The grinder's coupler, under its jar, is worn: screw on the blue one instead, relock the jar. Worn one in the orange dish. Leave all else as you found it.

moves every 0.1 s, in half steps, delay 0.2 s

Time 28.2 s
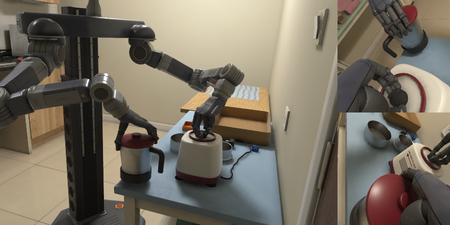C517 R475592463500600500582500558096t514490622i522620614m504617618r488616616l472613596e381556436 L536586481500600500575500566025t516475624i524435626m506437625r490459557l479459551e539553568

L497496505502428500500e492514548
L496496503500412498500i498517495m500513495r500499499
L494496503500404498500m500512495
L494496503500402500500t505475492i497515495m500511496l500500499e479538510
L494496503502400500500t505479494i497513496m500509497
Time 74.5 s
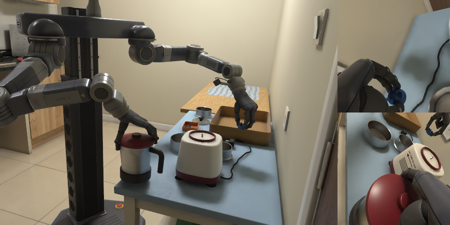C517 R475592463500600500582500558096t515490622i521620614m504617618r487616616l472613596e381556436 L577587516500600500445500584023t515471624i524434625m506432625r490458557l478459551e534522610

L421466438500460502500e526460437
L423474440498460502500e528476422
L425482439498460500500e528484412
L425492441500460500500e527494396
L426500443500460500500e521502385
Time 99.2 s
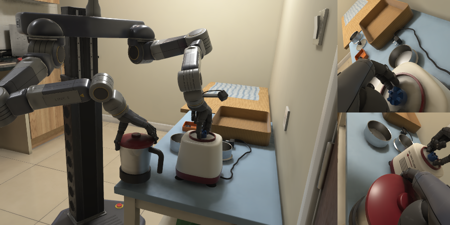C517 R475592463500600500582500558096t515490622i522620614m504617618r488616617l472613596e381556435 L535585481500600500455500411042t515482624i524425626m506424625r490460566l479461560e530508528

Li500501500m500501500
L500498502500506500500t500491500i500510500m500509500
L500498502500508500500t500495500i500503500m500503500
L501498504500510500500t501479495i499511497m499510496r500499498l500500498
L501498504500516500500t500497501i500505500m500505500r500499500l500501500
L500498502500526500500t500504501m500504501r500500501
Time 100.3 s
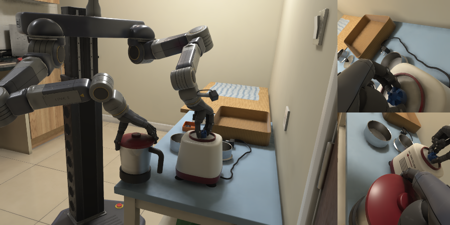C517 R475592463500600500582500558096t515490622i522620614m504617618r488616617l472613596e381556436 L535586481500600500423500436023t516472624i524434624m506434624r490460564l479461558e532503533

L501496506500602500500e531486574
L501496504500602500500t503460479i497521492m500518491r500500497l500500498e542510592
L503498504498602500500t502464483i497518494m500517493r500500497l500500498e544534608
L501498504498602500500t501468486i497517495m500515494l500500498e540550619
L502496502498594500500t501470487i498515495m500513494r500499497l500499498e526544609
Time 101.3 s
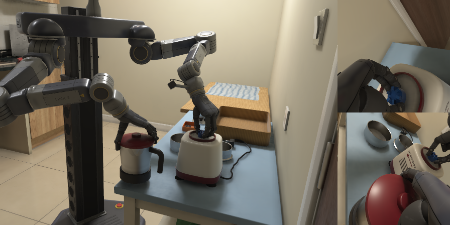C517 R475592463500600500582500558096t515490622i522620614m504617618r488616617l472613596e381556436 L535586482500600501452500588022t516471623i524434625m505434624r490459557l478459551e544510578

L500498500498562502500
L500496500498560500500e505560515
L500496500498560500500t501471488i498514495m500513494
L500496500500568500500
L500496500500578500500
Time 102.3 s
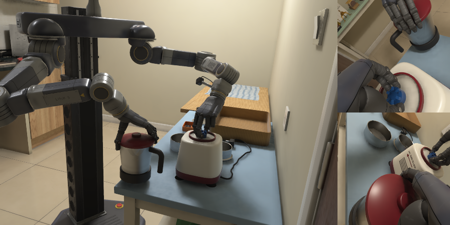C517 R475592463500600500582500558096t515490622i522620614m504617618r488616617l472613596e381556435 L536586482500600500576500564022t515471623i524434624m505434624r490457556l478458551e545532569

Ri498479507m500481503r502491503 L496496501500582498500
L496496501502558500500
L496496501502528500500
hold
hold
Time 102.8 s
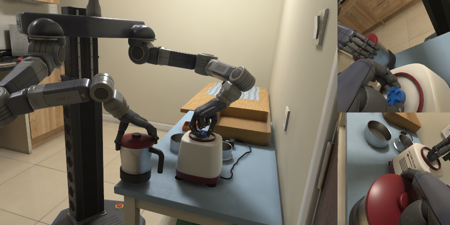C517 R475592463500600500582500558096t515490622i522620614m504617618r488616617l472613596e381556435 L536586481499600500600501498022t515471623i524435624m505434624r490457556l478458551e542531550

Lt501476491i498512496m500511495
L496496501502496498500t500490498i499504499m500504499
L496496501502490498500t500501500i500499500m500499500
L496496501500486498500t500502500i500498500m500498500e504492510
L496496501500478500500t500502499i500497500m500497500
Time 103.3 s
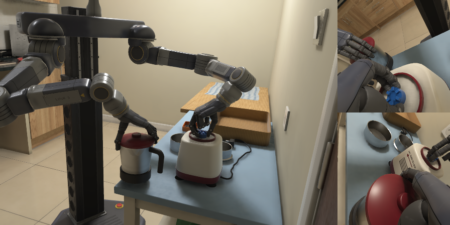C517 R475592463500600500582500558096t515490622i522620614m504617618r488616617l472613596e381556436 L536586481500600500600500499024t514473624i523434624m505434624r490457556l478458551e542531550

L498498502500470500500t500502499i500496500m500496500
L498500502500456500500t501508500i500492500m500494500r500501502l500500502
L498498502500444500500i500494501m501495501r500502506l500501504
L499498504500428500500t501505501r500501504l501503504e510504569
L499498504500414500500t500501501m501498501l501502505
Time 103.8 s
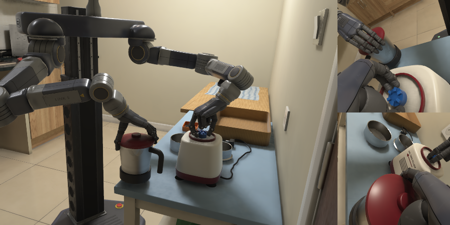C517 R475592463500600500582500558096t515490622i522620614m504617618r488616617l472613596e381556436 L536586481500600500596500529037t515479623i524427625m505427624r490458557l478458552e544532561

L498498502500406500500r501502504l500500503e502488585
L498498502500404500500l500499503
L498498502500412500500l500500502e497460557
L498498500498420500500r500499503l501501502e497428531
L498498498498428500500
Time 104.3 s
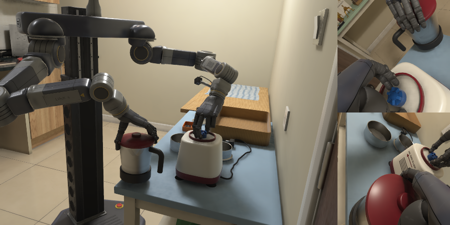C517 R475592463500600500582500558096t515490622i522620614m504617618r488616617l472613596e381556436 L536586482500600501544499590042t515482624i524425626m506425625r491461564l478460558e544527581

L498498500500434500500
L496498501500438500500e495446485
L496500501500440500500e502496488
L496500501500432500500e508548488
L500498500498424500500e511566478
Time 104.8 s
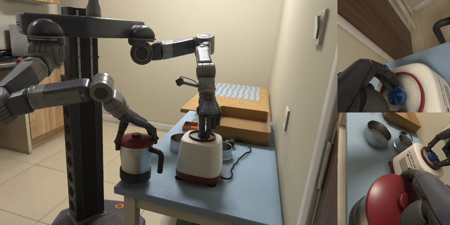C517 R475592463500600500582500558096t515490622i522620614m504617618r488616617l472613596e381556435 L535586482500600501483499599042t515482624i524425626m506425625r491460566l479461560e543512581

L502496500498416500500
L500498500500408500500
L498500500502402498500e500514403
L500498500502400498500
Re502500498 L500498500502402500500e485502395
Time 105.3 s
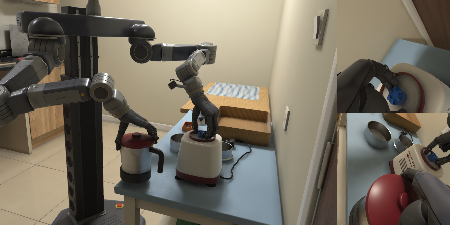C517 R475592463500600500582500558096t515490622i522620614m504617618r488616617l472613596e381556436 L535586482499600500419500559042t515482624i524425626m506425625r491460566l479461560e545522567

L498500502502402500500e477502400
Re502498498 L498498502502402500500e472488405
L496500503502402500500e465460409
L496498503502410500500e463444423
L498496502500420500500e466454443
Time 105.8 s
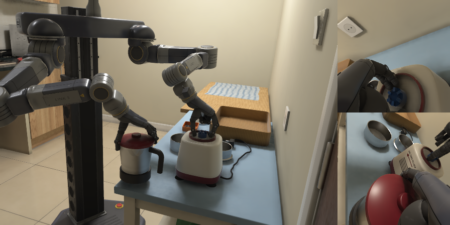C517 R475592463500600500582500558096t515490622i522620614m504617618r488616617l472613596e381556435 L536586481500600500404500472042t515482624i524425626m506425625r491460566l479461560e539519542

L498496502500446500500e476472463
L498498502500478500500
Rt496539501m502481503
hold
Lt500499500i500501500m500501500
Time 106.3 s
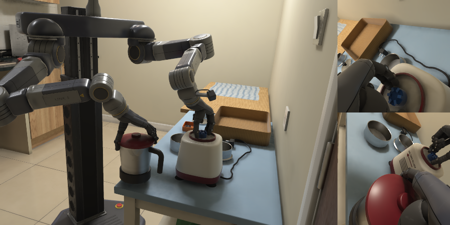C517 R475592463500600500582500558096t515490622i522620614m504617618r488616617l472613596e381556435 L535586481500600500429500429042t515482624i524425626m506425625r491460566l479461560e534512533

L500498500500502500500t500490500i500510500m500509500
L500498500500506500500t500493499i500503499m500503499r500500499
L500498502500510500500t502476494i499512497m499511496r500500497l500500498
L498498502500512500500t500496500i500505500m500505500r499500500l500499500
L501498504500520500500t499504501i500499501m500503501l500500501
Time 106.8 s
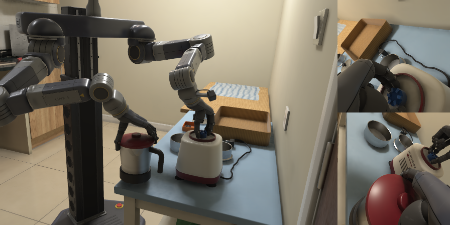C517 R475592463500600500582500558096t514490622i522620614m505617618r488616616l472613596e381556435 L536586481500600500427500432029t515475624i524431625m506430625r491460566l479461560e534512534

L501498504498532500500t501486496i499505499m500505499r499500500l501500500e507486517
L498498502498550500500t503464485i498514495m499513494r500500497l500500497
L498498502500566500500t505457480i498519493m499516492l501500497e512472537
Rt498539501m501481503r502490504 L501498504500582498500t503465484i498516494m500515493r500500497l501500497
L503496504500594498500t504462481i498518493m500517492r500500497l501499498
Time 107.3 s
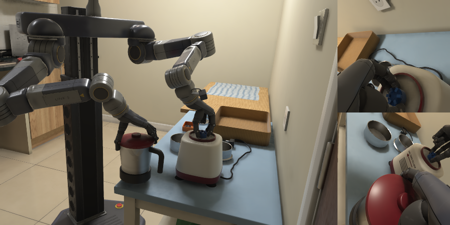C517 R475592463500600500582500558096t514490622i522620614m505617618r488616616l472613596e381556435 L535586481500600500409500458022t516471623i523434625m505434624r490460564l479461558e536508539

L503496504500600500500t504460479i497519493m500518491l500500498e522474584
Rr502491503 L503498504500602500500t503461480i498518493r500500497l500500498e525490599
L503498504500602500500t502465483i498516494m500516493l500500498e524514608
L503498504498600500500t502467485i498515495m500514494r500499497l500499498e521538612
L502498502498592500500t501471488i498513496m500513495l500499498e512534595
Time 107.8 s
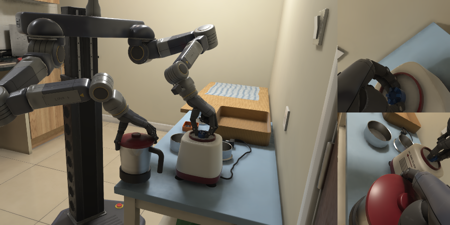C517 R475592463500600500582500558096t514490622i522620614m505617618r488616617l472613596e381556435 L535586481500600501411499545021t517470623i524434624m505434624r490460560l479460554e542505562

L502498502498582500500t501472489i498512497m500512495r500499498l500499498e504534572
Rt499539501i497478507 L502498502498574500500t500473489i498512496r500499499
L502498500498570500500m500511495r500499499l500499499
L502498500498566500500t500474490i498512496m500512495r500499499
L502496500498562500500t501473489r500499499
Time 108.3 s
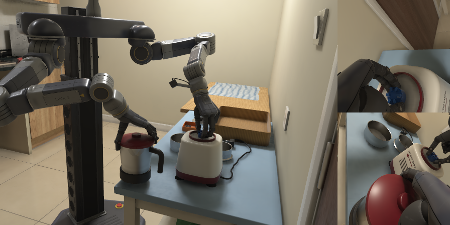C517 R475592463500600500582500558096t514490622i522620614m504617618r488616617l472613596e381556435 L535586482500600501469499595022t517471623i524434625m506433624r490459557l478459551e543511581

L502496498498564500500t501471488i498513496m500514494r500499499e508590509
L502496498500572500500e501630496
L500496498500580500500e497620468
L500496498498580502500
L500496498498576502500
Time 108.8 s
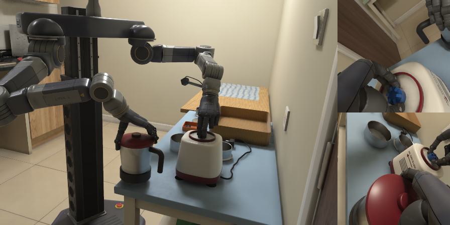C517 R475592463500600500582500558096t515490622i522620614m504617618r488616617l472613596e381556435 L536586482501600501532499595022t516471623i524434625m507433624r490457556l478458551e544534581

L498496498500566500500
L498496498500554500500
L498496498500534502500
hold
hold
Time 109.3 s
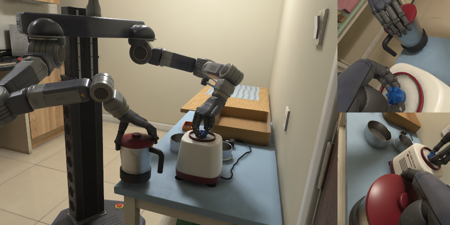C517 R475592463500600500582500558096t515490622i522620614m504617618r488616617l472613596e381556435 L536586481500600500580500560022t517471623i523434625m507433624r490457556l478458551e544539569

L496496499500522500500e500490474
L496496499500544500500
L496496499500554500500
Rt500539501m500481503 L496496501500558500500t497470488m499513494
L496496501500556500500e490482439
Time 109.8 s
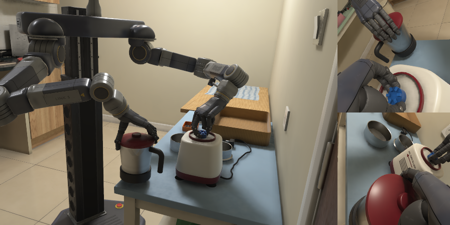C517 R475592463500600500582500558096t515490622i522620614m504617618r488616617l472613596e381556435 L536586481500600500591500540022t519471623i523433625m506434624r490457556l478458551e543537561

L494496503500550500500
L494496503500542500500t494470487i499516495
L495496505500534502500t493469487i499517495
L495496507500520500500
Lt490470487
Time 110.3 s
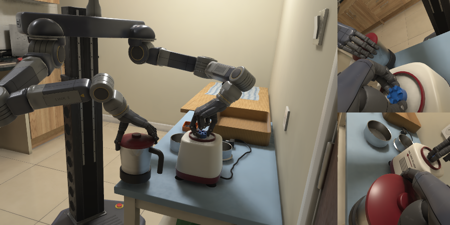C517 R475592463500600500582500558096t516490622i521620614m504617618r487616617l472613596e381556435 L536586480500600500600500498021t522470623i523432625m505436624r490457556l478458551e541534548

Rt497539501m501481503r503492503 Lt489470487
Lt488471487m501510495
Lt495478492i500513496m501507496
L495494507502494500500t496492498i500504499m500503499
R499492504 L495492507502484500500t500501500i500499500m500499500
R505472505500502500500 L497488509500476500500t500502500i500498500m500498500
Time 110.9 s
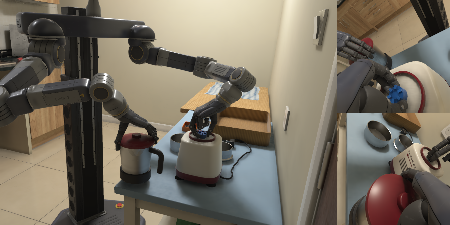C517 R475592463500600500582500558096t516490622i521620614m504617618r487616617l472613596e381556435 L536586480500600499600500494021t523470623i523432625m505436624r490457556l478458551e541534549

R511448506500504500500 L497482507500472500500t500502499i500496500m500497499e508494525
R520422509500506500500t496539501i498478507m502481503 L497474505500474500500t500502499i500496500m500497499
R526404510500508500500 L499468504500476500500t496511500i500492500m500490500r500500503l501502502
R528398510500508500500 L499460508500472502500t494510501i501495501m501490502r500501503l500501503
R528398510500510498500e546436482 L499456518500468502500t494507501i501497500r500502507l501502506
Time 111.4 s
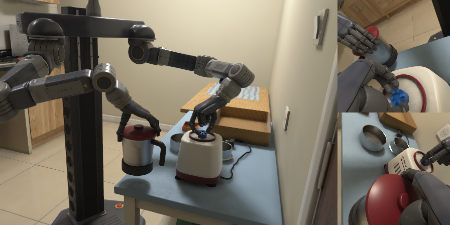C517 R479579464500600500584500555096t515490622i521620614m504617618r488616617l472613596e387548432 L536582481500600500599500517031t523475623i523427625m505432623r490457556l478458551e543533556

R533400513500510498500e548432486 L501464553500468500500i501500500m501498501r500501504l500501504
R541406517500508500500e560434492 L500476587500468498500t498500500
R559426525500506500500e575442502 L501484603500468500500r500500502l500500502e495502627
R576452528498502502500e587452510 L502488607500470502500t499500500e482506625
R586476528496500503500e592464519 L503490605500472502500r500500502e473506616
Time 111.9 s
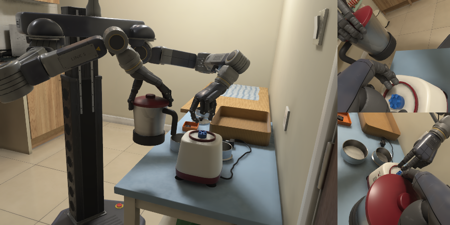C517 R489554467499600500588500548096t515490622i522620614m504617618r488616617l472613596e403531429 L536573495501600500589499545046t516484624i524423625m506423625r490459562l478461557e544532580

R588490530496500503500e590474528 L503492603500472500500r500500502l501500502
R588494530e589478534 L501490605500470500500
R586496530498500502500e586478542 L499490606500470500500
R586496530496500503500e583480549 L499490606500470500500r500501501
R586496530e584482557 L501488605502470500500
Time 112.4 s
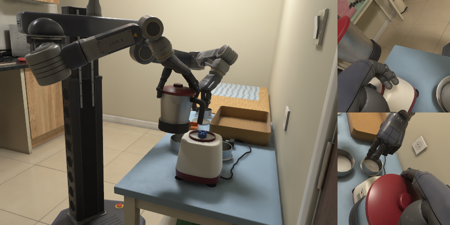C517 R513550476496600498588504547096t515490622i522620614m504617618r488616617l472613596e427523437 L537571523500600499573500568046t515484624i524423625m506423625r490459565l479461560e532534613

R586498530496502501500e580480564 L501488603502472502500
R579504525496500503500e577484570 L500490599500472502500
R551512516498500500500e546498547 L500492585500476500500
R519524505e517510517 L498494563502482500500
R501526496 L495494531
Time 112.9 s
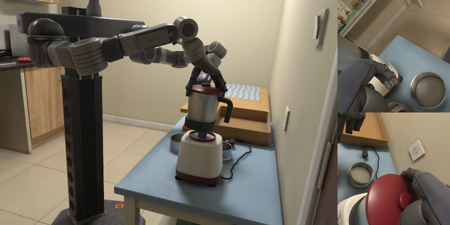C517 R536550484492600496588509547096t515490622i522620614m504617618r488616617l472613596e447519453 L538568551500600499552501586046t515484624i524423625m506423625r490460566l479461560e510536634

R495518497 L497496509
R496510499 L500498500500500500500
R496508501 L498500500
R494504501
R489500498
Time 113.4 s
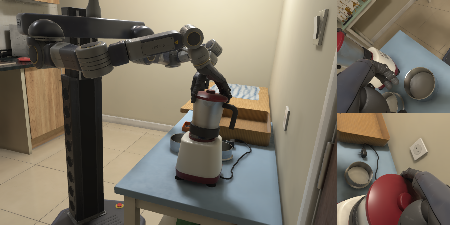C517 R537556484493600496588508547096t515490622i522620614m504617618r488616617l472613596e446522453 L538568557500600500547500588046t515484624i524423625m506423625r490460566l479461560e506536636

R487498494
R487496494
R489496496
R489496498
R489498498
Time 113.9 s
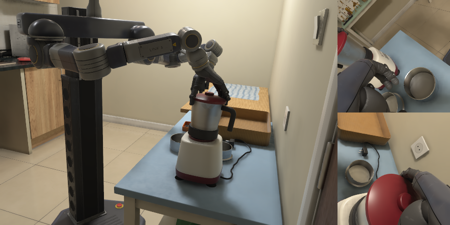C517 R536557483493600496588508547096t515490622i522620614m504617618r488616617l472613596e444523451 L538568557500600500547500588046t515484624i524423625m506423625r490460566l479461560e506536636

R489500498502500498500
R489502496503500495500
R489504496503500493500
R489502498503500491500
R490502500503500493500
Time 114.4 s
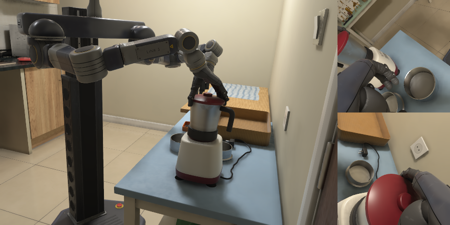C517 R534559482496600498588504547096t514490622i522620614m504617618r488616617l472613596e441526448 L538568557500600500547500588046t515484624i524423625m506423625r490460566l479461560e506536636

R494502501503500495500
hold
hold
Rt499539501m500481503r503491503
hold
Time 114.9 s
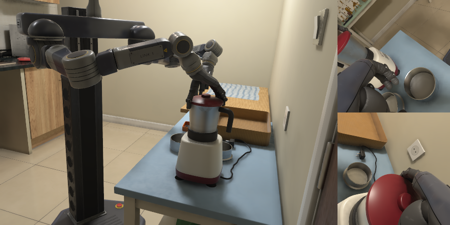C517 R533559482501600500588499547096t514490622i521619614m504617618r488616616l472613596e439528446 L538568557500600500547500588046t515484624i524423625m506423625r490460566l479461560e506536635

hold
hold
Rt500539501
L498496500
hold
L496498501
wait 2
R498500502500508498500
R499500504500516498500
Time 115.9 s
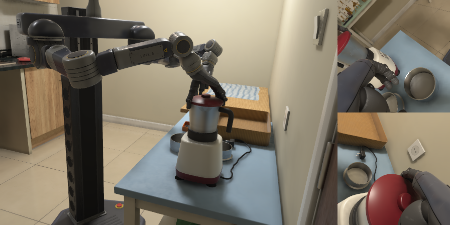C517 R533559482501600500588499547096t514490622i521619614m504617618r488616616l472613596e439528446 L538568557500600500547500588046t515484624i524423625m506423625r490460566l479461560e506536636

R499500504500526498500e495486495
R499500504500534498500
R499500506500536498500
R499500504500538498500
R499500504500538498500t500539501i497478507r502491503
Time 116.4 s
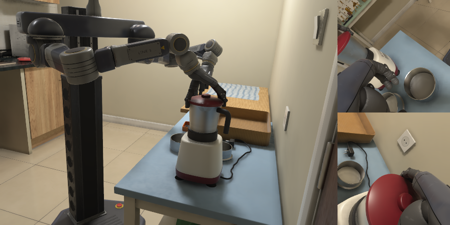C517 R534559482501600500597499523096t514490622i521619614m504617618r488616617l472613596e438524445 L538568557500600500547500588046t515484624i524423625m506423625r490460566l479461560e506536636

R499500504500538498500
R499500504500538498500e510480509
R501500504500536498500
R501498504500536498500
R501498504500538498500
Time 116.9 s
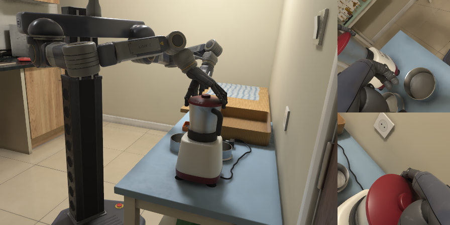C517 R534559483501600500599499488096t515490622i521619614m503617618r487616617l472613596e440520446 L538568557500600500547500588046t515484624i524423625m506423625r490460566l479461560e506536636

R501498504500538498500
R500498502500536498500e520482521
R500498502498536498500
R500498502498538498500
R500498502500538498500
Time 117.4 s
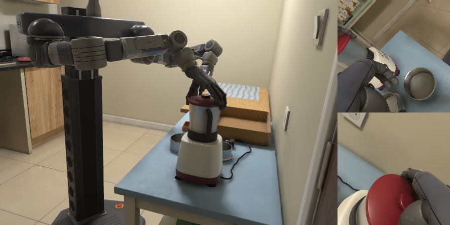C517 R535560483501600499589499455096t515490622i521619614m504617618r487616617l472613596e444516452 L538568557500600500547500588046t515484624i524423625m506423625r490460566l479461560e506536636

R500498502500538498500
R500498500498534500500
R500498500498528500500
R498498500498522498500
R498498500498520498500
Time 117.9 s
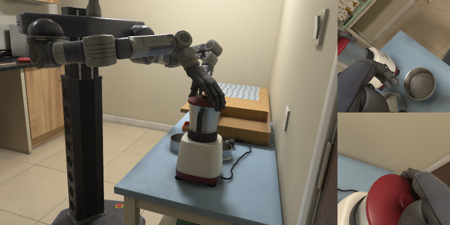C517 R535560483501600499571499430096t513490622i521619614m504617618r487616616l472613596e450515458 L538568557500600500547500588046t515484624i524423625m506423625r490460566l479461560e506536636

Rr502488504e511494514
Rt507538502r501486505
Rt509538502
R496496499498508500500t510539502i495478507r500486505
hold
